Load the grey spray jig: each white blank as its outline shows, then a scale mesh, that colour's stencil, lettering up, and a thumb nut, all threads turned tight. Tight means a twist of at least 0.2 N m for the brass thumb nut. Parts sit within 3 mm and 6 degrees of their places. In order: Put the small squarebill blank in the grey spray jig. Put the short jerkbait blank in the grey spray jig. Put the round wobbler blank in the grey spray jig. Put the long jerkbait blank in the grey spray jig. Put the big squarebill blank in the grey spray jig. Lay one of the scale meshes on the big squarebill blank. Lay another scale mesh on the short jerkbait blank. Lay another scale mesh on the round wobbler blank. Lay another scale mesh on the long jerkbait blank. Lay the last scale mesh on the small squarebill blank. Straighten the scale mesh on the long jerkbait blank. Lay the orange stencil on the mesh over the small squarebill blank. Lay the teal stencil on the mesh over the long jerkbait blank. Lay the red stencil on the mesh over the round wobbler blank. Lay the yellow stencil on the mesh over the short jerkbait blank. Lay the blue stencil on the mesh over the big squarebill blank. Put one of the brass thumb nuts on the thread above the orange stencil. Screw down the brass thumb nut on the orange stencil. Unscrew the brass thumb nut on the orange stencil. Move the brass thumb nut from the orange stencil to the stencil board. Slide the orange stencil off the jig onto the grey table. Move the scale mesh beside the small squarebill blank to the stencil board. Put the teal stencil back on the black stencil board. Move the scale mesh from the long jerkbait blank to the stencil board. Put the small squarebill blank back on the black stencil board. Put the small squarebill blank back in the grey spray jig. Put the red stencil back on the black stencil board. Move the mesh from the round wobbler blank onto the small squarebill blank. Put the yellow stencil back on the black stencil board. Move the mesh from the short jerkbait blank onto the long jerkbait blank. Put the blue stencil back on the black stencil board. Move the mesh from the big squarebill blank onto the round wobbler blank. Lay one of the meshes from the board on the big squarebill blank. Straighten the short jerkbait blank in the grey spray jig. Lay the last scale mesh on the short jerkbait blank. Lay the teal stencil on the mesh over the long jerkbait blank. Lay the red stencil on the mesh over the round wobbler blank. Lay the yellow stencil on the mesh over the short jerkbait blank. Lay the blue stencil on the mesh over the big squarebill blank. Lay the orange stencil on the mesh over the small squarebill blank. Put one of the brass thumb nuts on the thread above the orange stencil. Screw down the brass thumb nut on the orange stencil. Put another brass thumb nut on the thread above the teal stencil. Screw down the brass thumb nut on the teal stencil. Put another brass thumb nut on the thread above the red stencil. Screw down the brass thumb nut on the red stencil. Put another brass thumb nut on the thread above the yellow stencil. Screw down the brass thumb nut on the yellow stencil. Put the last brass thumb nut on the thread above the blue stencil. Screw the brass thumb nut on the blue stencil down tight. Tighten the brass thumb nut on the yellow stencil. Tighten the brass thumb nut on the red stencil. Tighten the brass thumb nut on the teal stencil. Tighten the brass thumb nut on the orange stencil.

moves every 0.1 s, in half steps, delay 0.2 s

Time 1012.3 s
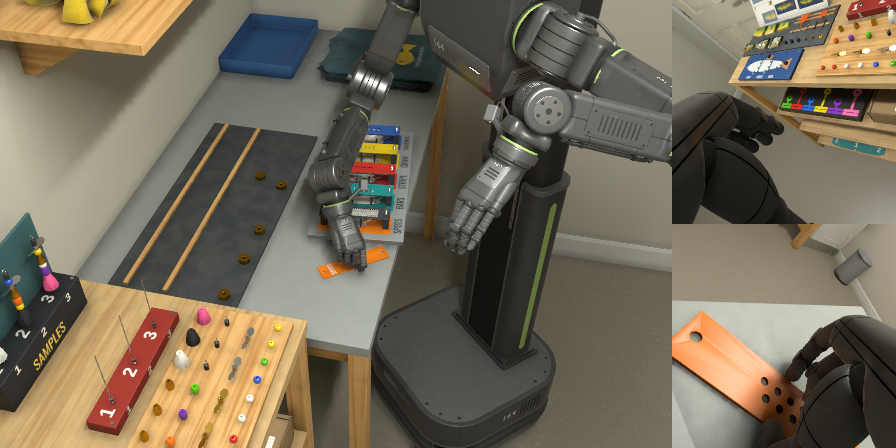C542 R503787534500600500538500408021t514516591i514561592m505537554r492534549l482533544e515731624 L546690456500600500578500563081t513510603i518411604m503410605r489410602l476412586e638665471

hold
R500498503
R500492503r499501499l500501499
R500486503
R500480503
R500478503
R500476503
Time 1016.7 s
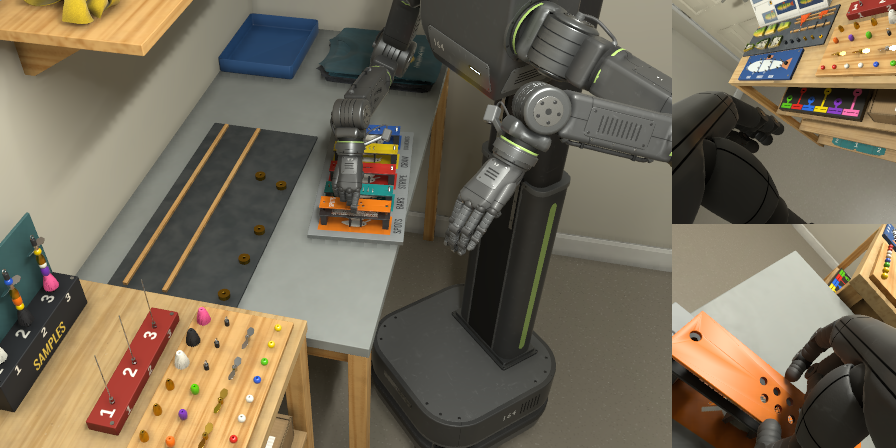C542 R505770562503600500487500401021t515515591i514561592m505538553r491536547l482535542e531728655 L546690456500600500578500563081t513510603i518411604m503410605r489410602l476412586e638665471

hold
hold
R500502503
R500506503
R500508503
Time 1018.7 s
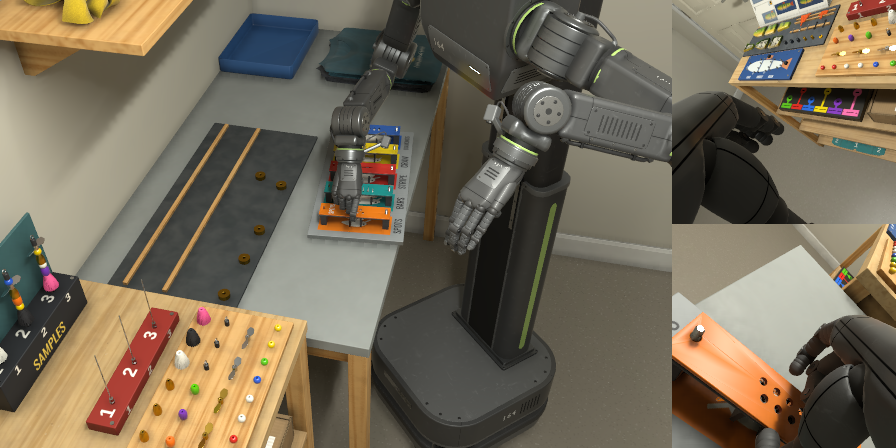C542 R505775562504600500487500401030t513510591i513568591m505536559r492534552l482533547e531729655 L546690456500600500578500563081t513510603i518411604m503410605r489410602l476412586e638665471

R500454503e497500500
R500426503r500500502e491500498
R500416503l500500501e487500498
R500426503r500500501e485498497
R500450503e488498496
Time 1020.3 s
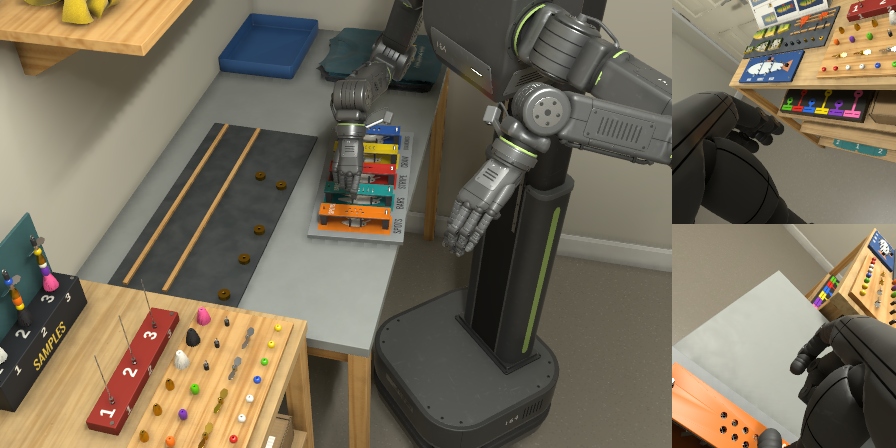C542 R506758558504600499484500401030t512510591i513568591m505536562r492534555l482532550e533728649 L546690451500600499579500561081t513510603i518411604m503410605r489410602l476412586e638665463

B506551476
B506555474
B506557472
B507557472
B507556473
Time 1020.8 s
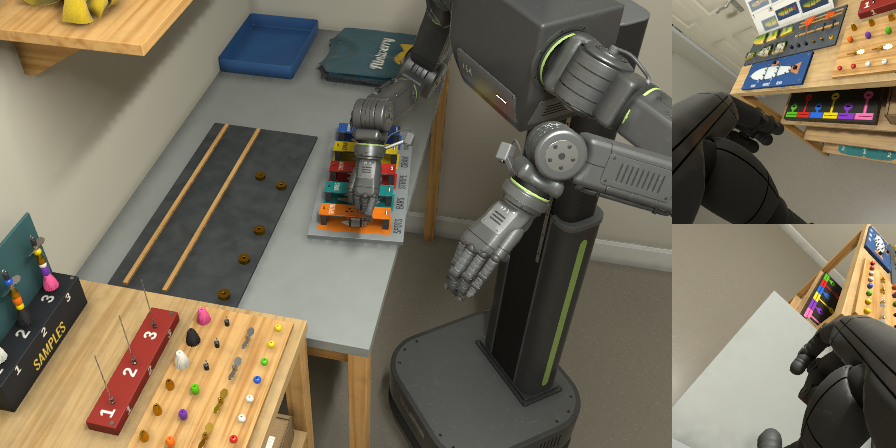C542 R515758538504600499475500403030t512510591i513568591m505536562r492534555l482532550e549728627 L544690427500600500585500553081t513510603i518411604m503410605r489410602l476412586e636665431

B506553475
R499500504498500499500 B505549477
B505542480
R501500506 B504534483
B503526487
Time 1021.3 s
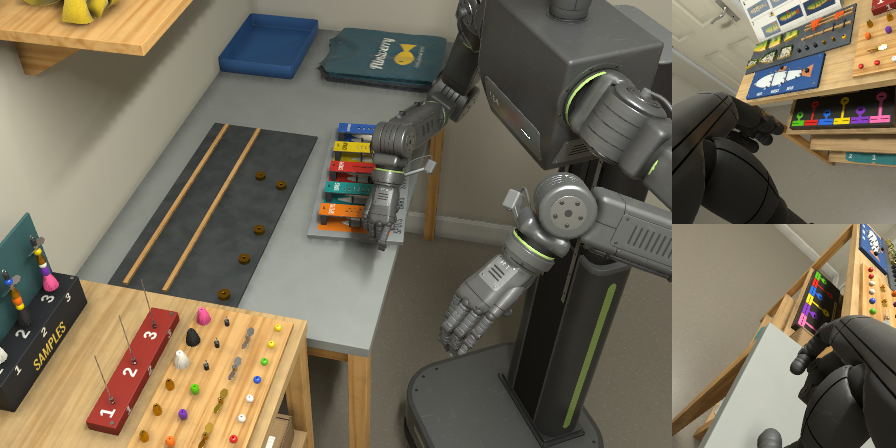C542 R521758518504600499466500406030t512510591i513568591m505536562r492534555l482532550e563728604 L539690405500600500589500545081t513510603i518411604m503410605r489410602l476412586e632665401

B501516492
B500506497
hold
hold
hold
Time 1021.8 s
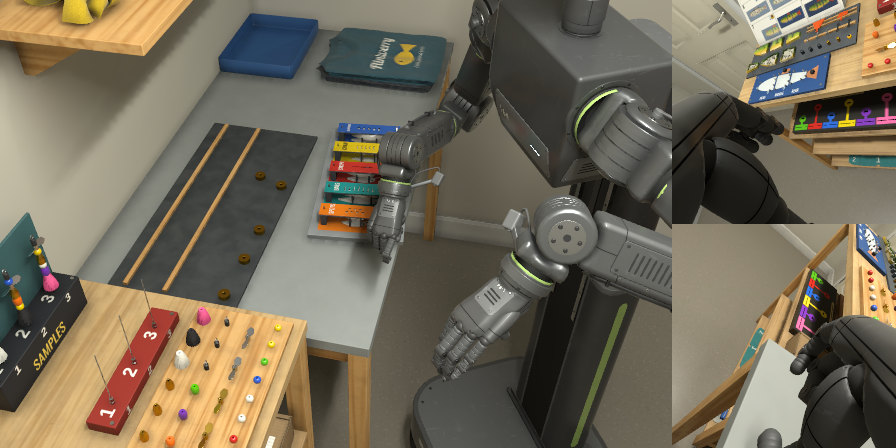C542 R522758513504600498464500407030t512510591i513568591m505536562r492534555l482532550e567728597 L537690400500600500591500542081t513510603i518411604m503410605r489410602l476412586e630665392

hold
hold
hold
hold
hold
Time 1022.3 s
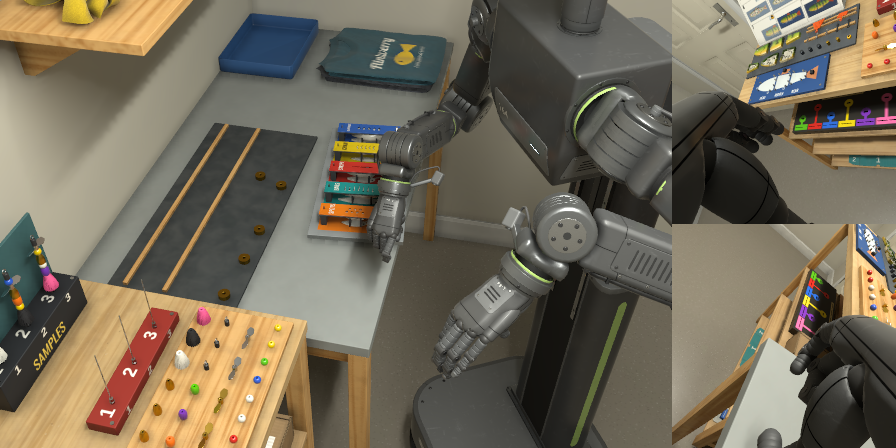C542 R522758513504600498464500407030t512510591i513568591m505536562r492534555l482532550e567728597 L537690399500600500590500543081t513510603i518411604m503410605r489410602l476412586e630665393

hold
R502506501e500508500 L502506501e500508500
R502516501e500518500 L502516501e500518500
R502522501e500522500 L502520501e500522500
Re500516500 L502514504e500516500
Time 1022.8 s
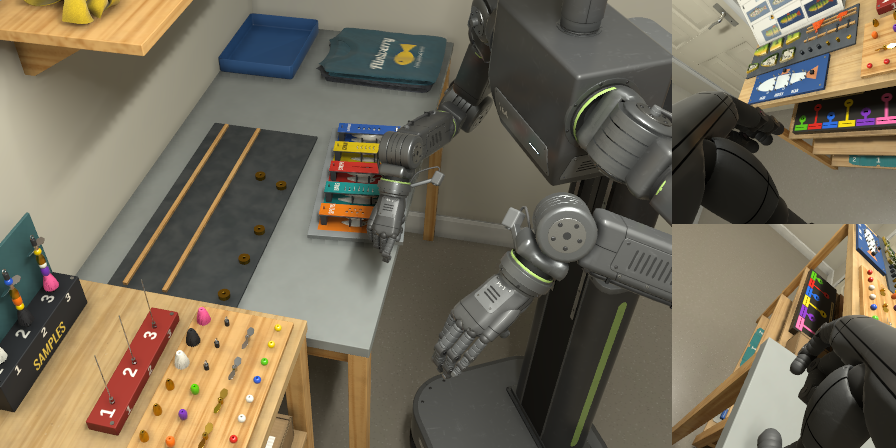C542 R522759513504600498464500407030t512510591i513568591m505536562r492534555l482532550e567729597 L537691399500600500591500543081t513510603i518411604m503410605r489410602l476412586e630666393

hold
L502500504
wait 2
Rt501499501i500501502
Rt501497506i499505507
Rt503491511i499512512
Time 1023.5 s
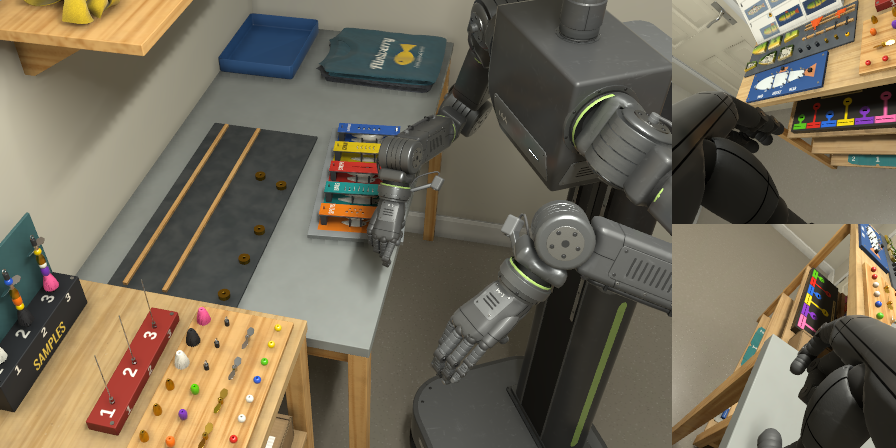C542 R522761513504600498464500407030t513510591i513569592m505536562r492534555l482532550e567731597 L537693399500600500591500543081t513510603i518411604m503410605r489410602l476412586e630668393

Rt500484512i500514511
Rt501483507i501514505
Rt499488502
Rt499495499
hold
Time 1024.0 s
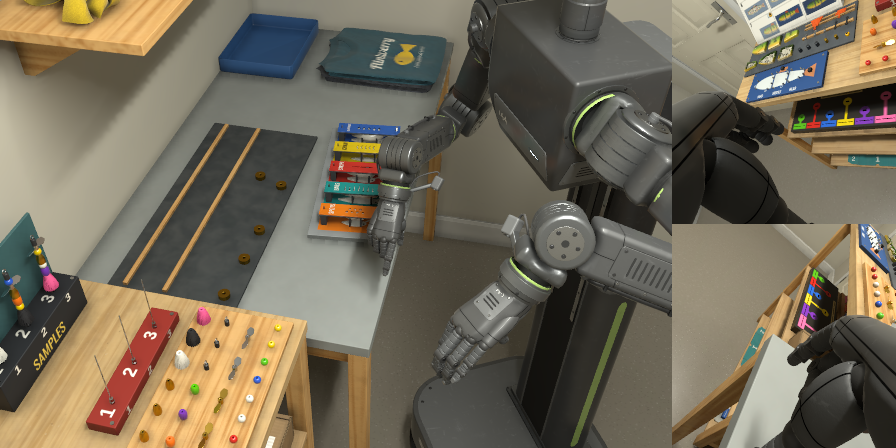C542 R522761513504600498464500407059t514491604i513588604m505536562r492534555l482532550e567731597 L537693399500600500591500543081t513510603i518411604m503410605r489410602l476412586e630668393

hold
R500488503t499509501i500496501
R500478503t499515501i500490501e482496507
R493476502500502500500t500515501i500489501e470492510
R480484503500504500500t500512500i500487500e466492510
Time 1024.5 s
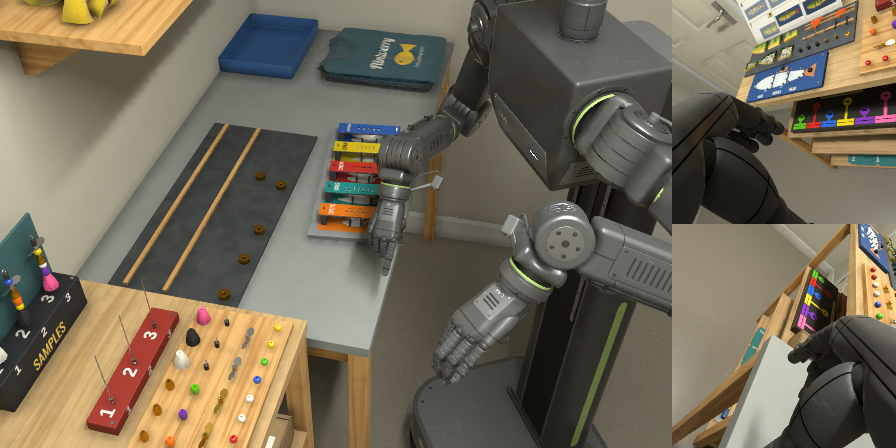C542 R522759513504600498464500407050t513498604i513584605m505536562r492534555l482532550e566731597 L537693399500600500591500543081t513510603i518411604m503410605r489410602l476412586e630668393

R452494502500510500500i500487500e462496494
R424502502500516500500t500507500i500489500
R396504500499526502500t500506500i500495500
R376506500500536503500t500503500i500498500
R368508500500542503500t500506500i500494500m500500498r500500499l500501498
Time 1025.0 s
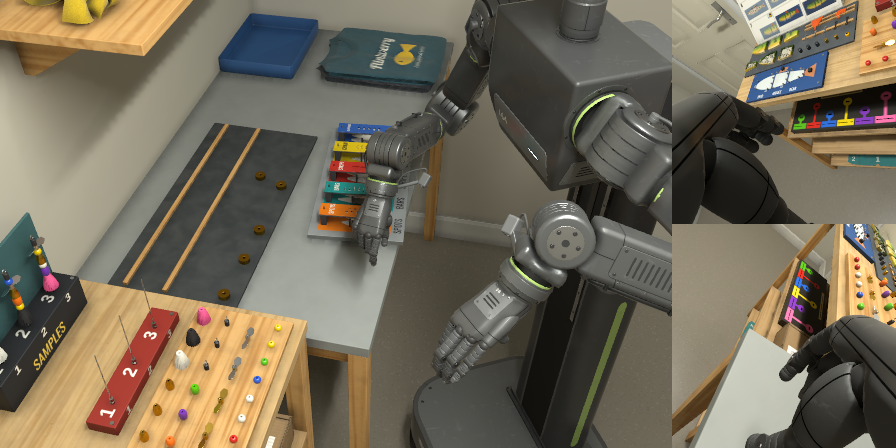C542 R510758513504600498455500410028t513512604i513567605m505536562r492534555l482532550e557731595 L537693400500600500591500543081t513510603i518411604m503410605r489410602l476412586e630668393

R367508502500546503500t500501500i500498500m500500501r500500501l500501500
R370508501500548503500t500503500i500495500m500500501r500499500
R373506501502550504500t500498500i500502500r500500501l500500501
R373506501502552504500
R373506501502552504500
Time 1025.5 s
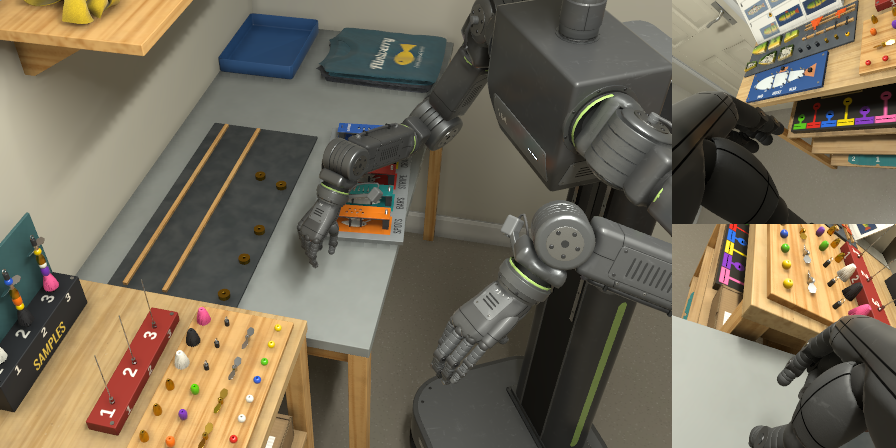C542 R482760512503600498429500430022t513515604i513562605m505536562r492534555l482533550e547732583 L537693400500600500591500543081t513510603i518411604m503410605r489410602l476412586e630668393

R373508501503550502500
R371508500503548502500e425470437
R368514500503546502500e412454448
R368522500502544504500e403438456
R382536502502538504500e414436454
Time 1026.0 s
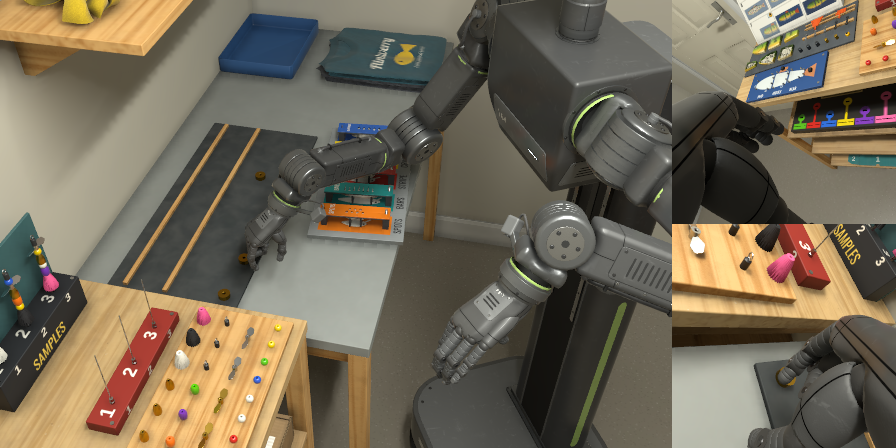C542 R454762511502600499408501460025t513513604i513565605m505536563r492534556l482533550e532727568 L537693399500600500591500543081t513510603i518411604m503410605r489410602l476412586e630668393

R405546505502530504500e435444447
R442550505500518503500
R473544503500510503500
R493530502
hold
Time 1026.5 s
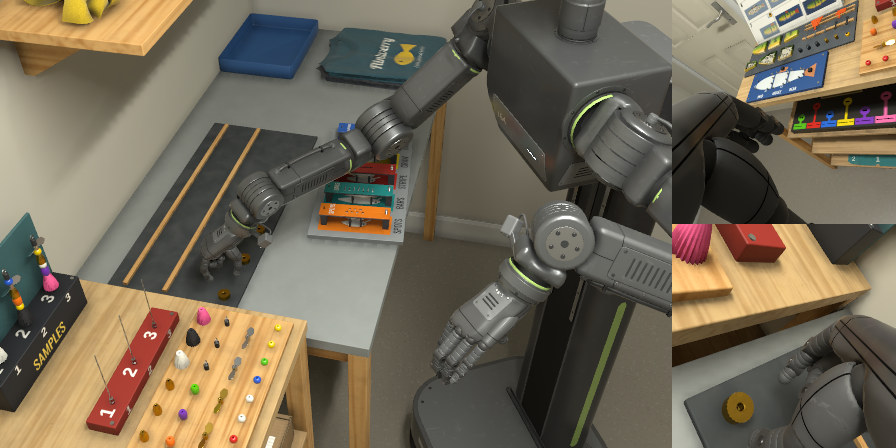C542 R435772511501600500402501479025t513513604i513565605m505536563r492534556l482533550e520717559 L537693399500600500591500543081t513510603i518411604m503410605r489410602l476412586e630668393

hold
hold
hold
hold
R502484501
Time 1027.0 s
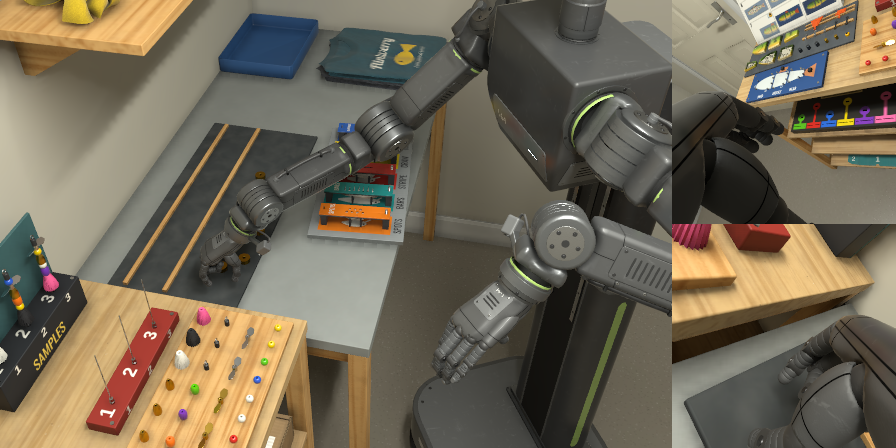C542 R435774511500600500402500479025t513513604i513565605m505536563r492534556l482533550e520717558 L537693399500600500591500543081t513510603i518411604m503410605r489410602l476412586e630668393

R501468506
R501450518
R500444537
R498456570
R495480595498500499500
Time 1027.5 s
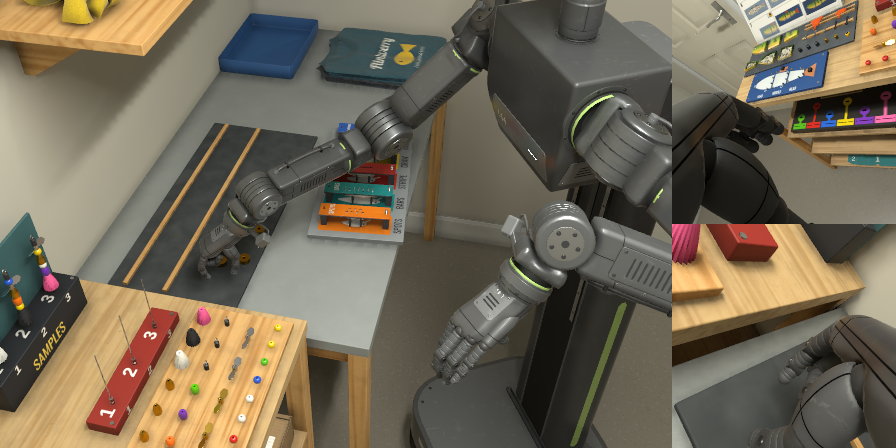C542 R435767513500600500402500479025t513513604i513565605m505536563r492534556l482533550e520717561 L537693399500600500591500543081t513510603i518411604m503410605r489410602l476412586e630668393

R495514595
R496542576
R498552546
R501548523
R502530507
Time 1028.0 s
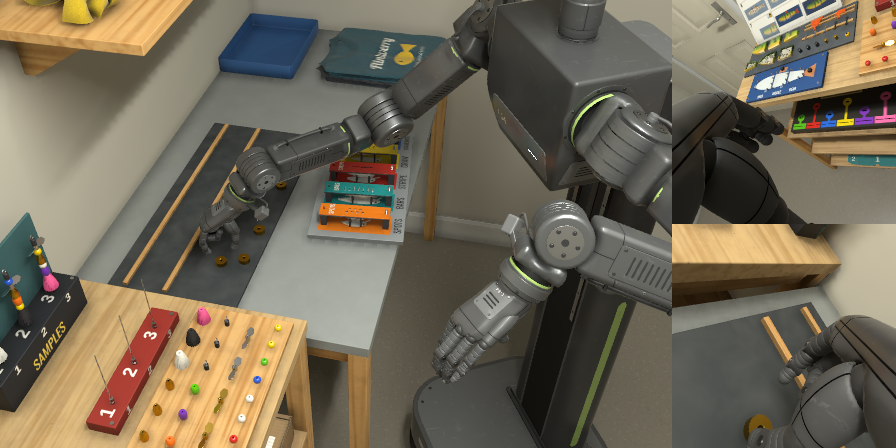C542 R433770530500600500402500479025t513513604i513565605m505536563r492534556l482533550e521719572 L537693400500600500591500542081t513510603i518411604m503410605r489410602l476412586e630668393

hold
hold
R500500503
R500500503
hold
hold
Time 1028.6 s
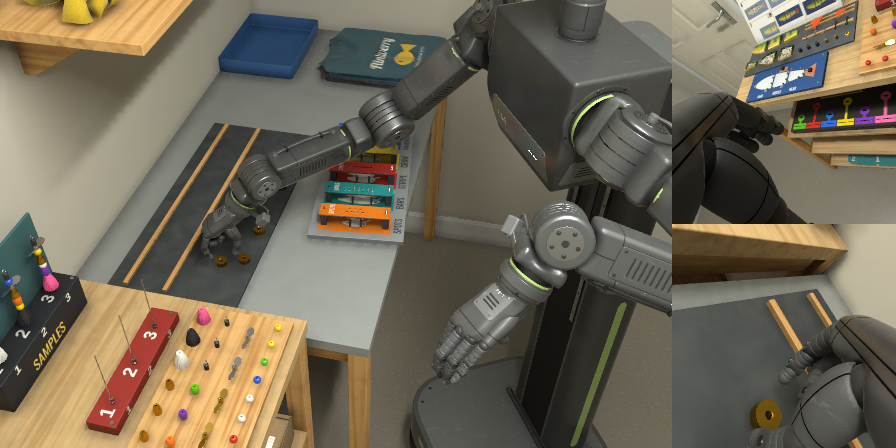C542 R433774531500600500402500479025t513513604i513565605m505536563r492534556l482533550e522719571 L537693400500600500591500543081t513510603i518411604m503410605r489410602l476412586e630668393

R498500506
R493502512
R490504517
R490506517
R493508512
R498514506
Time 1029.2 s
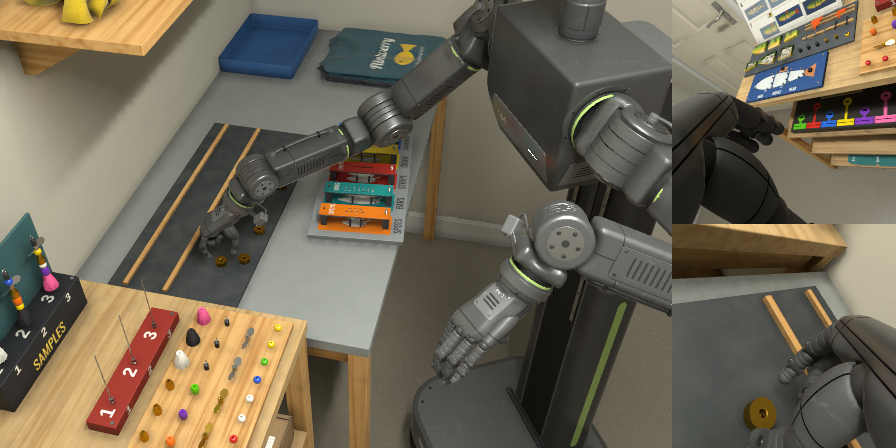C542 R432775533500600500402500479025t513513604i513565605m505536563r492534556l482533550e521718571 L537693400500600500591500543081t513510603i518411604m503410605r489410602l476412586e630668393

R500522503
R502528501
R503526502
R502522501t500503500i500497500
R502512501499500502500t500505500i500495500
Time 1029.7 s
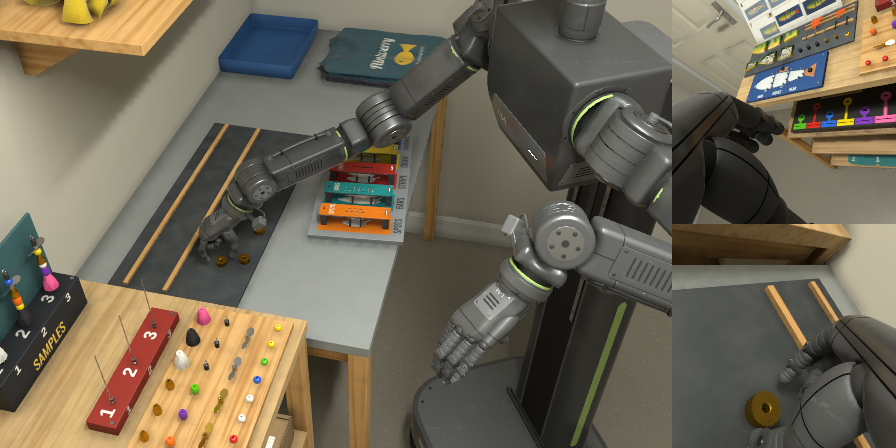C542 R431779533500600500402500479025t513513604i513565605m505536563r492534556l482533550e520718569 L537693399500600500591500543081t513510603i518411604m503410605r489410602l476412586e630668393

R502504501497500500500t500505500
R502500504t500505500i500495500
Rt500504500i500495500
Rt500504500i500495500
Rt500504500i500495500
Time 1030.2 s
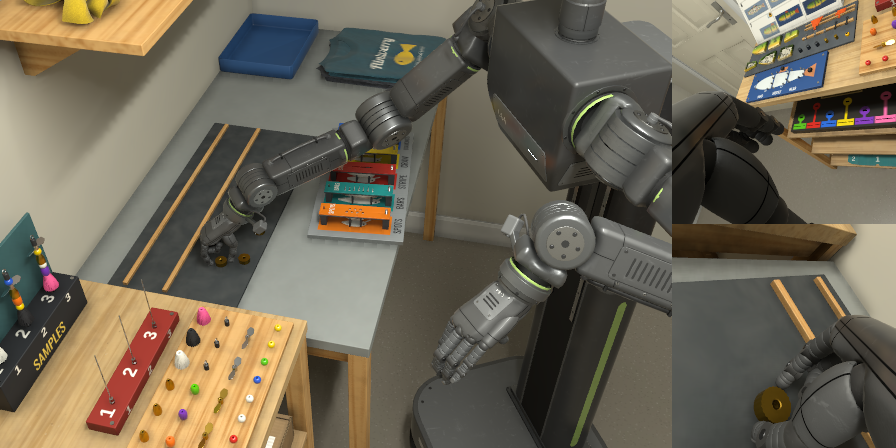C542 R431781533500600499402500479016t513519605i513559605m505536563r492534556l482533550e520718568 L537693400500600500591500543081t513510603i518411604m503410605r489410602l476412586e630668393

Rt500505500i500495500
Rt500503499i500496499
Rt500508498i501492498m500500498r500500498l501500498
Rt501512496i502488496m500500497
R502492501r500500497
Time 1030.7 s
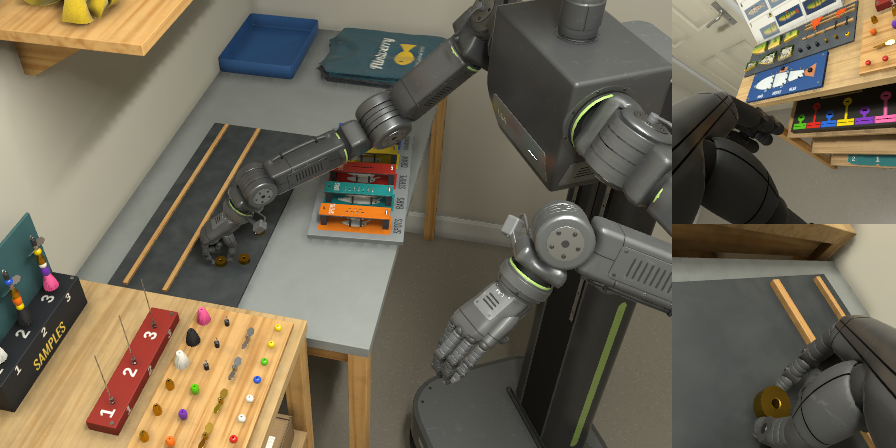C542 R431781533500600499402500479012t513521605i513555605m505536562r492534555l482533550e520718568 L537693399500600500591500543081t513510603i518411604m503410605r489410602l476412586e630668393

R502476501t501513497i502488496m500500497l500500498
R508458503500494500500m500500497r500500498
R520438507500482500500r500500498l500500498
R539432514500466500500m500500497r500500498l501500498
R563434522500452500500e531502597
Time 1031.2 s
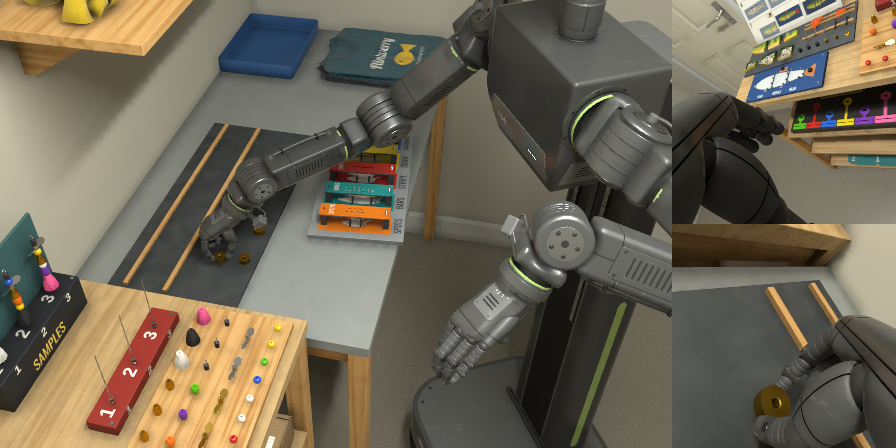C542 R432775533500600499403500476011t513522604i513555605m505537558r492534552l482533547e521718572 L537693399500600500591500542081t513510603i518411604m503410605r489410602l476412586e630668393

R581448528500442500500m500500497r500500498l500500498
R593462529500436500500
R595474530498434499500
R593482529498432499500m500501498r500501498l500501499
R589488528498430499500
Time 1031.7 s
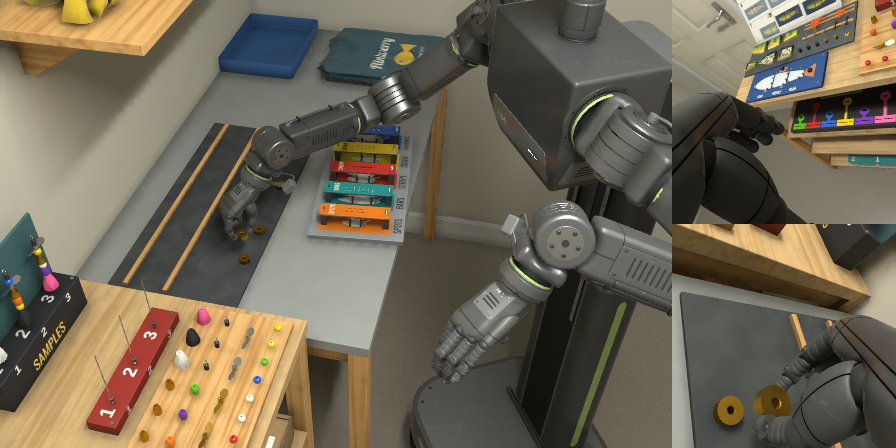C542 R448765539499600500420499440011t513523604i513555605m505537554r492534549l482533544e529718593 L537693400500600500591500542081t513510603i518411604m503410605r489410602l476412586e630668393

R587492527498430499500
R587496527500428497500
R584498527500428497500
R581498528498428499500
R581498528498428499500
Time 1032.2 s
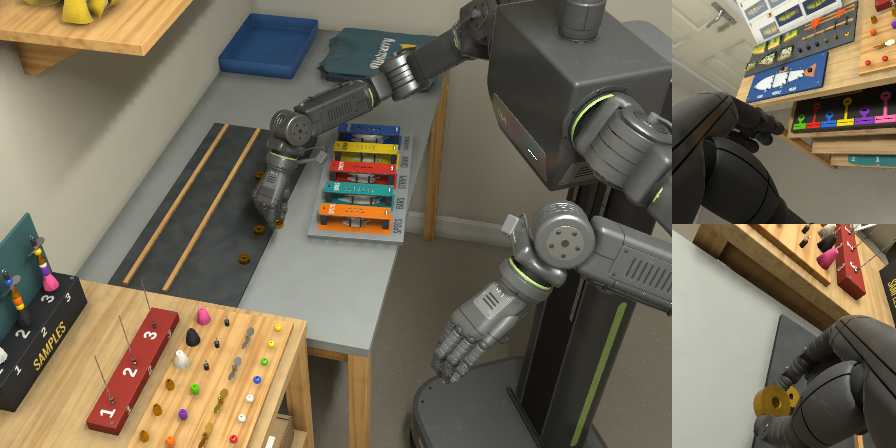C542 R466763544500600500460500408011t513523604i513555605m505538552r492535548l482534544e534713608 L537693400500600500591500543081t513510603i518411604m503410605r489410602l476412586e630668393

R583498526500428500500r499501499l500501499
R583500526500428500500
R583500526500430500500
R584500527498430499500e499464532
R586498528498430499500e492452534
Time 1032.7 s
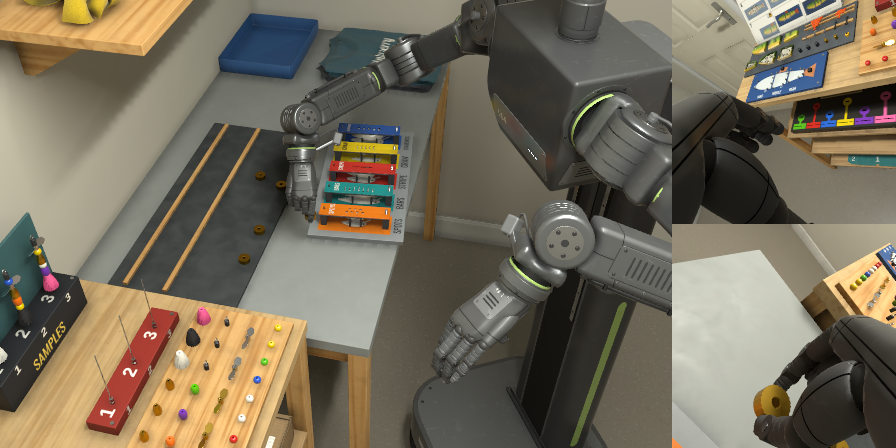C542 R483763550499600500512500401011t513523604i513555605m505538552r491535547l482535543e538709615 L537693400500600500591500543081t513510603i518411604m503410605r489410602l476412586e630668393

R588500530501430498500e488446533
R590500529501432498500e489448532
R595500530501434498500e493450530
R598500532498436499500e500456527
R601498532498440499500e505458526
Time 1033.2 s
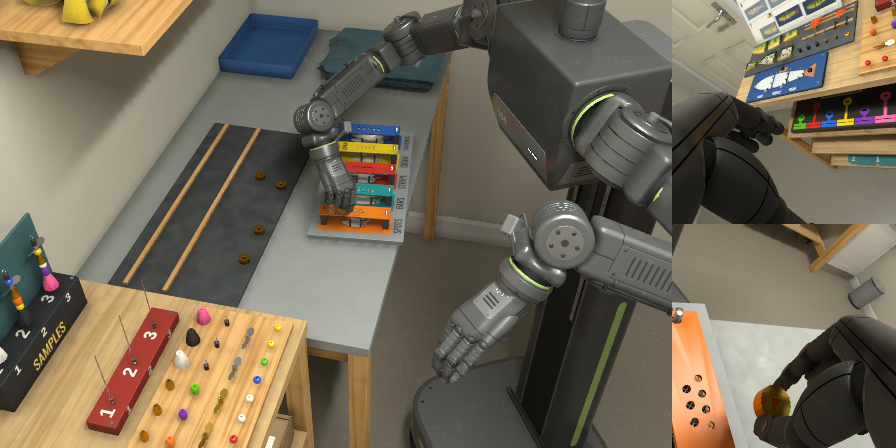C542 R502763556499600500559501419011t513523604i513555605m505538552r491535547l482535543e536698622 L537693400500600500591500543081t513510603i518411604m503410605r489410602l476412586e630668393

R592500530498450499500e508464523
R577504524501462498500
R554510517501476498500
R530518510
R514520505
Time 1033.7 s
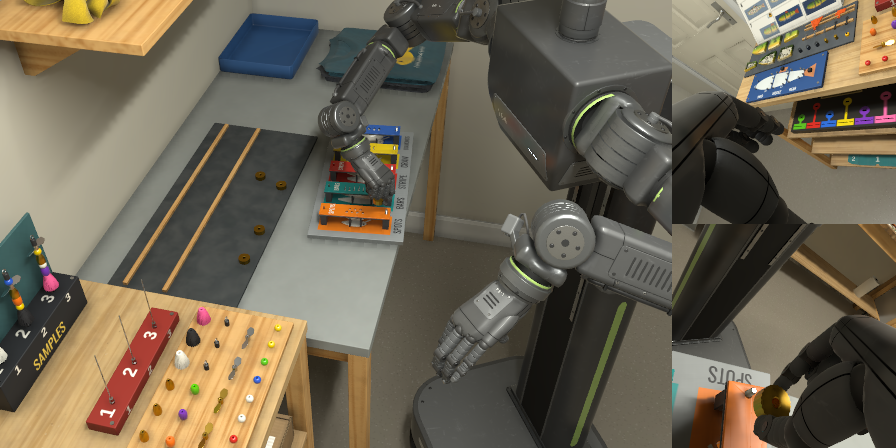C542 R520764561499600500582500443011t513523604i513555605m505538552r491535547l482535543e538691627 L538693400500600500591500543081t513510603i518411604m503410605r489410602l476412586e630668393

R504512501498498499500
R502504501
R502500501
hold
hold
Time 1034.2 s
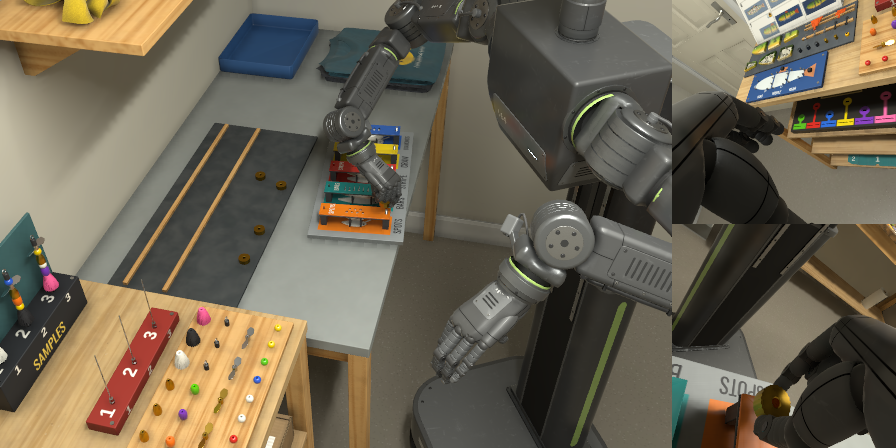C542 R521767562500600499584500445011t513523604i513555605m505538552r491535547l482535543e538692627 L537693400500600500591500542081t513510603i518411604m503410605r489410602l476412586e630668393

R504502495502500501500
R505504489
R505504489
hold
R502504497
R503506500
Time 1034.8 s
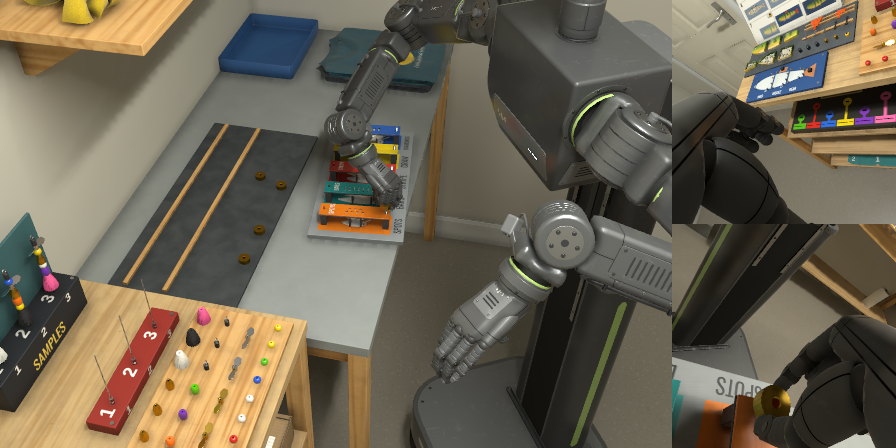C542 R522767560500600500584500445011t513523604i513555605m505538552r491535547l482535543e538693626 L537693400500600500591500543081t513510603i518411604m503410605r489410602l476412586e630668393

R502508501
R502508501
R502508501
R502508501
hold
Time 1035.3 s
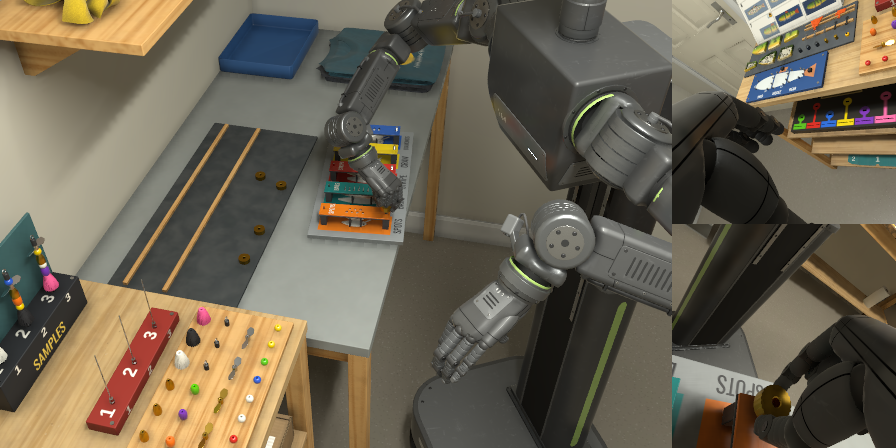C542 R522769560500600500584500445011t513523604i513555605m505538552r491535547l482535543e538694625 L537693400500600500591500543081t513510603i518411604m503410605r489410602l476412586e630668393

R502502501500504500500
R500500503500518500500
R500500503500538500500
R500500503500560500500
R502500501500578500500
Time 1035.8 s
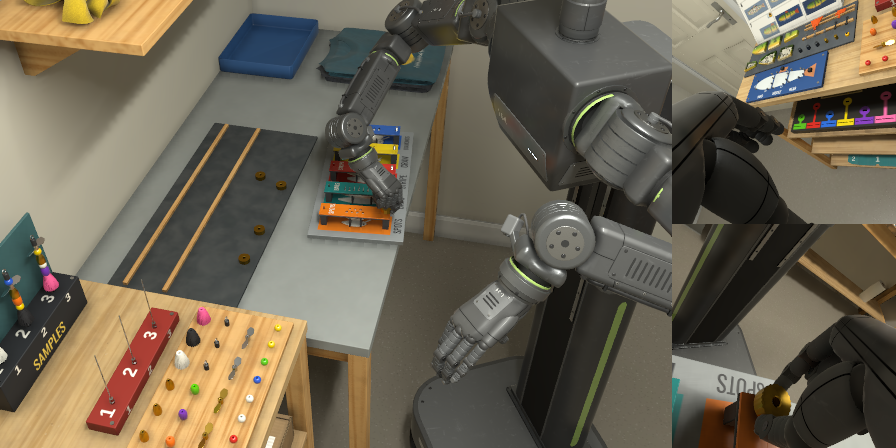C542 R522770560500600500578500438011t512523604i513555605m505538552r491535547l482535543e539693626 L537693400500600500591500542081t513510603i518411604m503410605r489410602l476412586e630668393

R502500501499588502500
R503500502499592502500
R500500503499592502500
R502500504500592500500
R502500504500592500500
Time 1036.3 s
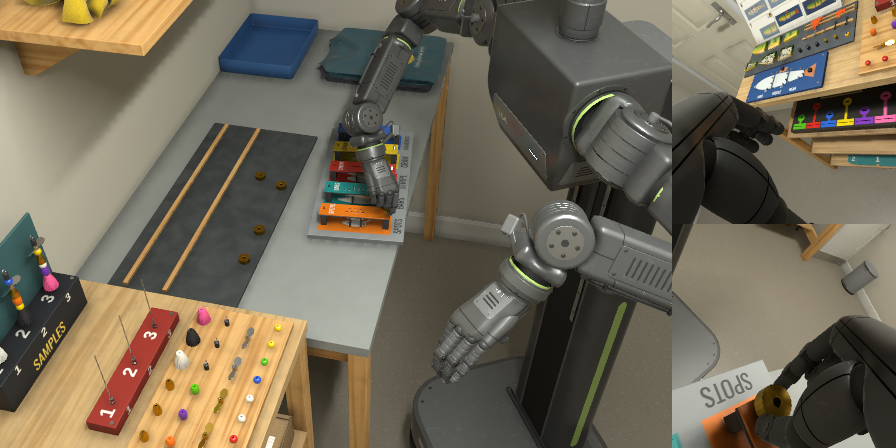C542 R522770560500600501528501404011t512524604i513556605m505538552r491535547l482535543e545685633 L537693400500600500591500543081t513510603i518411604m503410605r489410602l476412586e630668393

R503500502499590502500
R503500500496588502500t502509498r500501500e538498513
R504500498496586502500
R504500498496588502500e582546506
R501498498498592503500t503511497
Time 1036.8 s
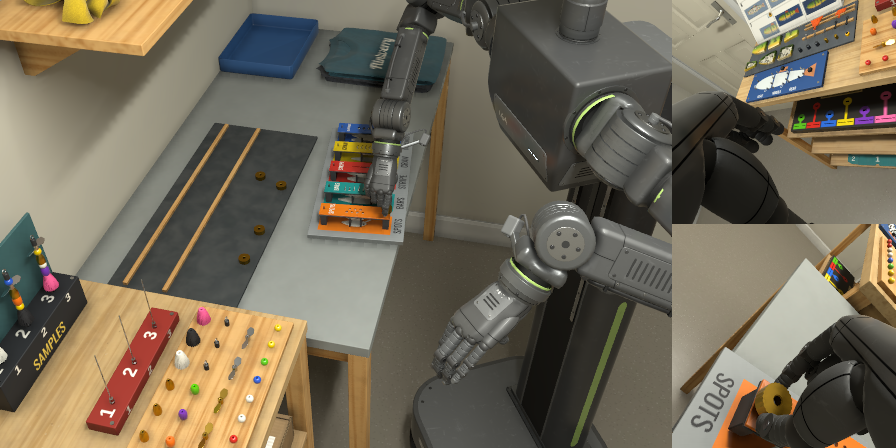C542 R522770560501600501463501407011t512524604i513556605m505538552r491536547l482535543e552681636 L537693400500600500591500542081t513510603i518411604m503410605r489410602l476412586e630668392

R500498503499594502500
R500498503500596503500
R502500504500596503500t505513496i501489497
R502500504500596503500
R502500504502596501500
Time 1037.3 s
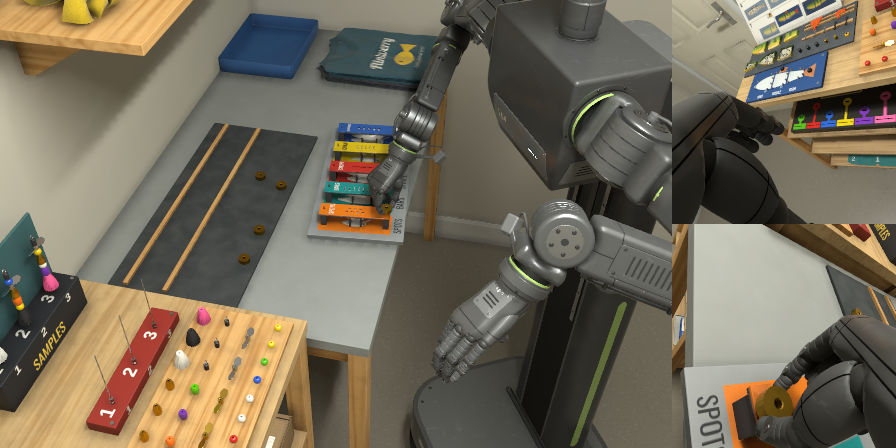C542 R522770560500600500413500450011t512523604i513555605m505538552r491536547l482535543e576698633 L537693400500600500591500543081t513510603i518411604m503410605r489410602l476412586e630668393

R502500501502594501500
R502498501502584501500t501511497
R503498500502572501500
R502500501500548500500
R502500501
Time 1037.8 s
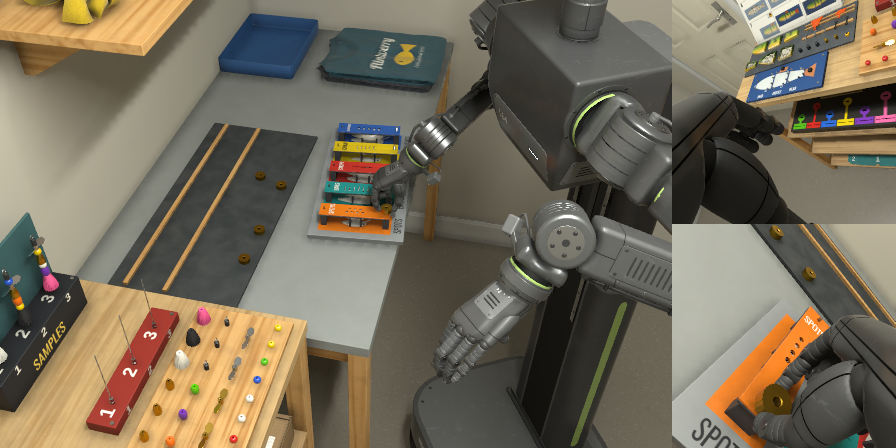C542 R522770560500600500401500512010t514524604i513556605m505538552r491536547l482535543e598717612 L538693400500600500591500543081t513510603i518411604m503410605r489410602l476412586e630668392

R502500501501510498500
hold
hold
hold
R499500502499500502500t501506498i501492498
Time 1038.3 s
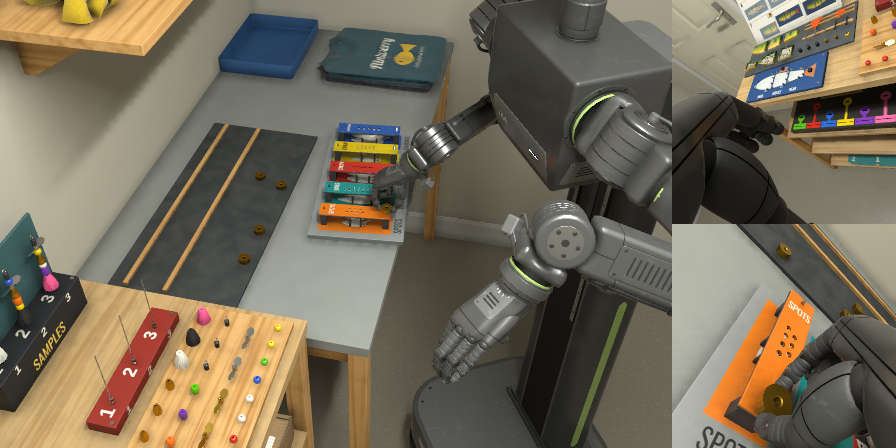C542 R522770560500600500403500523010t513524604i513556605m505538552r491536547l482535543e600720607 L537693400500600500591500543081t513510603i518411604m503410605r489410602l476412586e630668393

R498500503497496500500t500501500i500499500
R498498503499472502500t500499500i500501500
R498500503500440500500t500499500i500502500e450448588
R499500502503404500500t500499500i500502500
R499500502501378498500t500498500i500503500e361372646
R500500500500362500500t500494500i500506500m500499503r500499502l500499502
